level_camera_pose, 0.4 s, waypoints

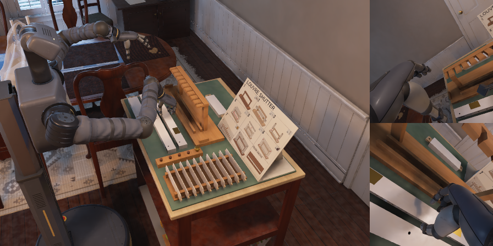R -106 1127 1487, -13 99 -5, 92 14 35, 30, tips 15 15 124, 16 78 125, 6 44 75, -10 40 66, -22 39 60. L -246 835 1624, 30 94 15, -84 34 -42, 96, tips 15 12 123, 21 -106 124, 4 -106 125, -13 -107 122, -28 -104 102. Base. Camera 1191, -1 63 78, 100 1 0
R473782622487599495592514535030t500500500i500500500m500500500r500500500l500500500 L439709656530594515416534458096t500500500i500500500m500500500r500500500l500500500 B500500500

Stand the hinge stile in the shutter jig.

R473789622488599496593513536031i499500500m499501499r500501500
